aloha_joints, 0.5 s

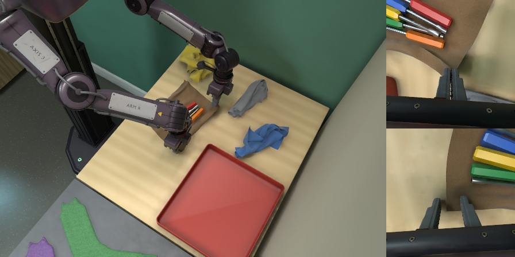R joints 46 6 -78 41 -56 -31 107, 480 -59 820, 0 0 -100, -5 100 0, 32. L joints 14 -5 9 63 -23 -77 15, 507 159 857, 0 -21 -98, 1 98 -21, 2. Torso joints 948. Base. Camera 799 -510 1957, -24 42 -88, 85 53 2
[0.244, -0.088, 0.151, 1.099, -0.402, -1.336, 0.260, 0.02, 0.796, 0.103, -1.356, 0.707, -0.979, -0.542, 1.869, 0.29, 0.948, 0.000, 0.000, 0.000]

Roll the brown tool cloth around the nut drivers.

[0.245, -0.088, 0.152, 1.099, -0.402, -1.336, 0.259, 0.00, 0.792, 0.088, -1.361, 0.671, -0.959, -0.530, 1.848, 0.26, 0.947, 0.000, 0.000, 0.000]
